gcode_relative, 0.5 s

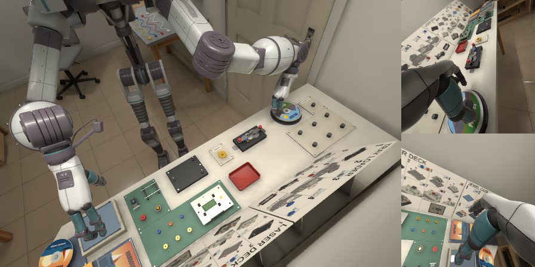R 798 -92 292, 0 0 -100, 100 0 0, 119, tips 21 -14 152, 30 130 154, 6 130 155. L 406 642 60, 1 4 -100, -81 59 1, 27, tips 24 -25 133, 25 -91 135, 8 -54 93. Base. Camera 1064 196 849, -61 5 -79, 21 97 -11

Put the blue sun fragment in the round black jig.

T2 G91 G1 X-96.2 Y-53.5 Z28.1 A-0.2 B-0.3 C0.1 S27.5
